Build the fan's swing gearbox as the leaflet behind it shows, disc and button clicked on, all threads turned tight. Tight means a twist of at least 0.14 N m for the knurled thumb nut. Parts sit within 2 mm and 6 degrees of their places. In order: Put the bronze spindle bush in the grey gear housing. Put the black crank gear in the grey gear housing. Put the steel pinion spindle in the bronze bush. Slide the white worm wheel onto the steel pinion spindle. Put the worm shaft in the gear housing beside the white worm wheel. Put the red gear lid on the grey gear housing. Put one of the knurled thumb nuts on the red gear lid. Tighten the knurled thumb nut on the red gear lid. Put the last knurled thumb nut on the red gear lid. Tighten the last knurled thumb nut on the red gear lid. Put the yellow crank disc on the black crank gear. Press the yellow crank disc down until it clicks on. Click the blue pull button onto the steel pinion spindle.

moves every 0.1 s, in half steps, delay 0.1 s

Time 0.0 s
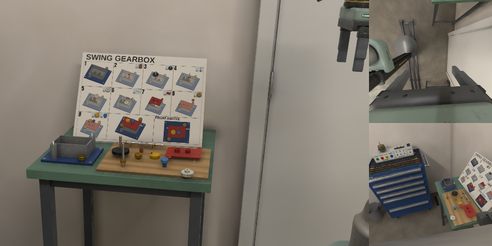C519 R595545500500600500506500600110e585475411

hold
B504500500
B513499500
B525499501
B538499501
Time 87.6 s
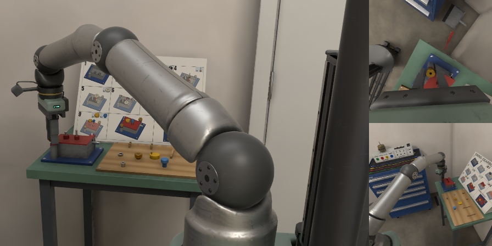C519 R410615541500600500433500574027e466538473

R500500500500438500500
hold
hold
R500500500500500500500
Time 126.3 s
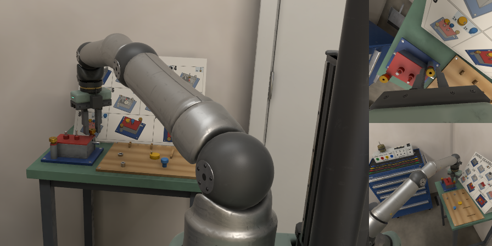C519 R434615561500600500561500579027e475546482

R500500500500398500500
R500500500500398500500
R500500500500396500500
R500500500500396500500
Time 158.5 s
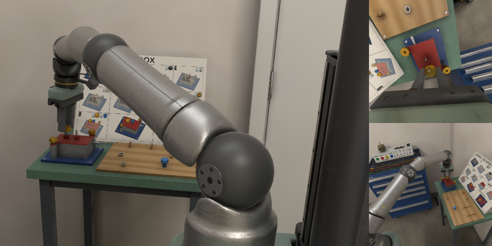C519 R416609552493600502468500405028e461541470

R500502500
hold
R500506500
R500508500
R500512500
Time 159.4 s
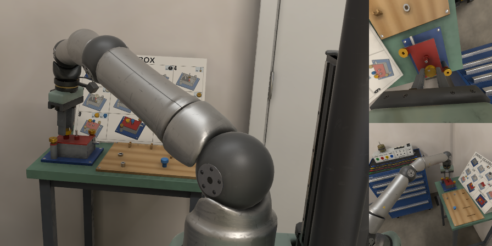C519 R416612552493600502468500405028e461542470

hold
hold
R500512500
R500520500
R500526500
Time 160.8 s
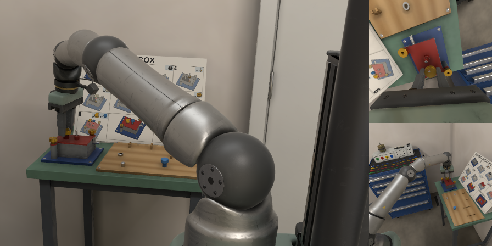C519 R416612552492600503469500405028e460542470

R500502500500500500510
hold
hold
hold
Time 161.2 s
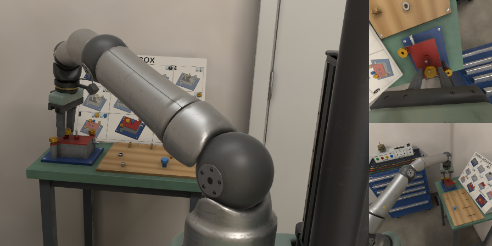C519 R416613552492600503469500405038e460542470

R500496500
R500488500
R500478500
R500472500
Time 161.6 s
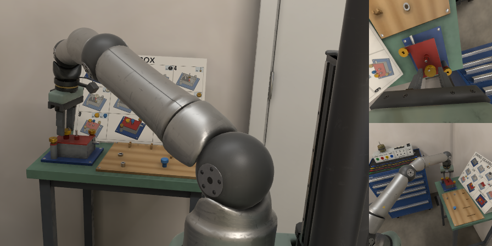C519 R416609552492600503469500405038e461541470

R499474502
R496486502
R493496500
hold
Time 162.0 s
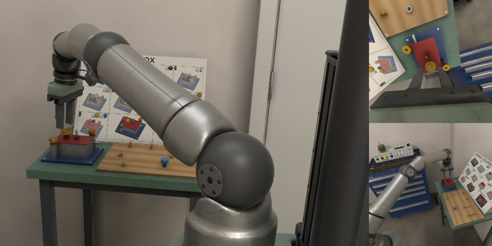C519 R415606552492600503469500405038e461541470

R497500501
R499502502500500500462
R500502500
hold
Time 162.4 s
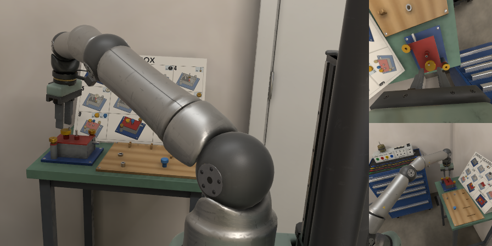C519 R415606552492600503469500405000e461541470

hold
R500502500
R500510500
R500516500
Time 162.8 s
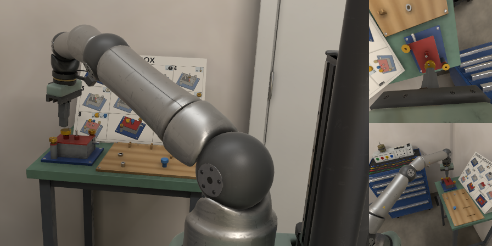C519 R415607552492600503469500405000e461541470

R500512500
hold
hold
R499500502
R499504502
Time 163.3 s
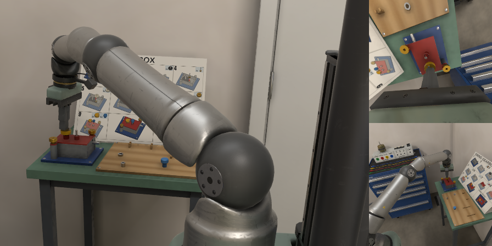C519 R415609552492600503469500405000e461542470

R502510501
R500512500
R500516500
R500522500
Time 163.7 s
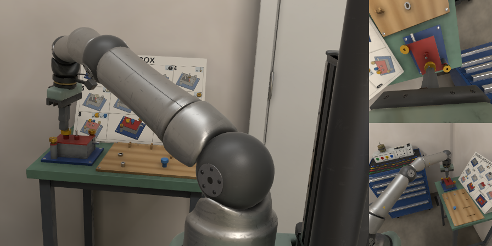C519 R415609552492600503469501405000e461542470

R500526500
R500530500
R500536500
R500540500
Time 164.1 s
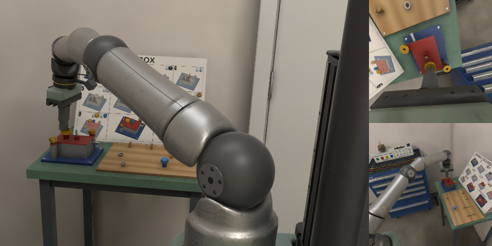C519 R415609552492600504469501405000e461542470

R500544500
R500538500
R502534501
R502530501
R500524500
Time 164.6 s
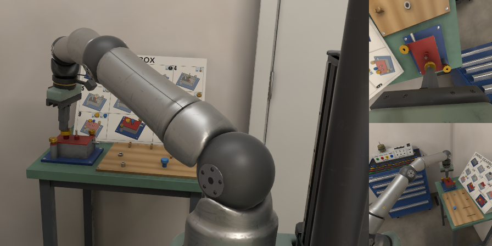C519 R415609552492600503469501405000e461542470

R500520500
R502514501
R502510501
R500504500
R500500500
R500494500
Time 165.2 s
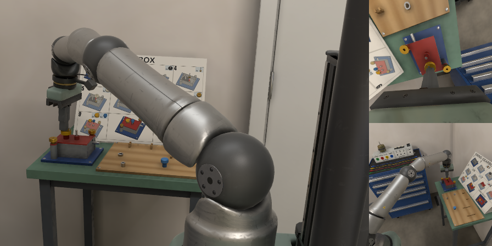C519 R415609552492600503469500405000e461542470

R500490500
R500490500
hold
hold
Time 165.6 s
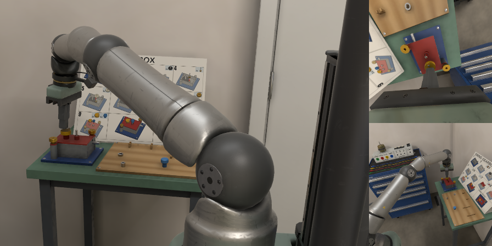C519 R415608552492600503469500405000e461541470

hold
R515486497500494500500
R535474492501486498500
R560484484501476498500
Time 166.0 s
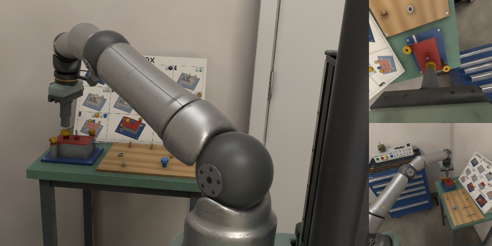C519 R420604551493600503476501403000e462536469

R580506477502468497536
R590516476500464496500
R590516476500462496500
R592516477500464496500
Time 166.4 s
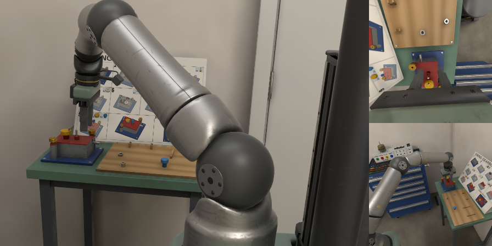C519 R440608546494600502503502400036e466521463

R590514476500464496500
R592516477500464496500
R592516477499464497500
R592514477499462497500
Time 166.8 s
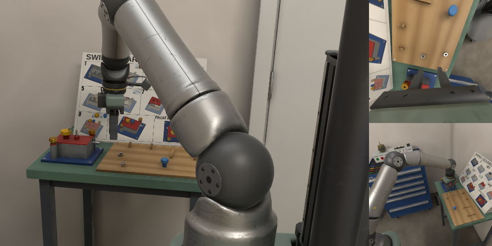C519 R460611541496600501530502405036e475511461

R590516476500462496500
R590516476500464496500
R590514476499464497500
R585516478498466496500
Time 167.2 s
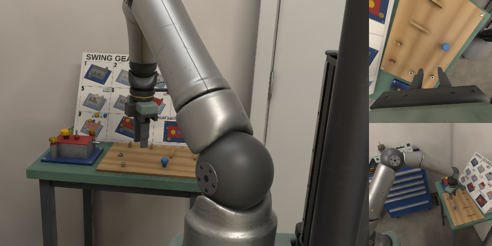C519 R480614536498600501556501417036e484505461

R574516480498470496500
R551518488499480497500
R532520493501488498500
R514514496
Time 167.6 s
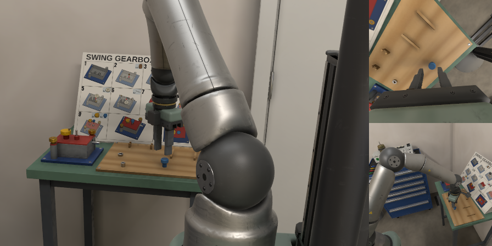C519 R490618533500600500567500426036e490503462

hold
R500500500
hold
hold
R499514502
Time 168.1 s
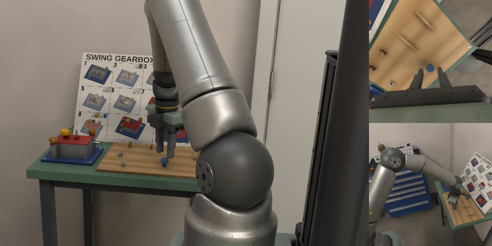C519 R490619533500600500567500425036e490503462

R499526502
R500526500
R501520498
R500512500
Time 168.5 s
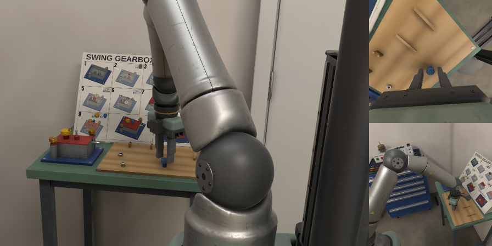C519 R490623533500600500567500425036e489506465

hold
R498500499499500502500
R498500499499500502464
hold
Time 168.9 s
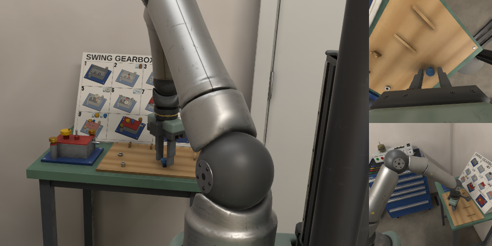C519 R490624533500600500567500425034e489506465

hold
hold
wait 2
R484482504
R464466509
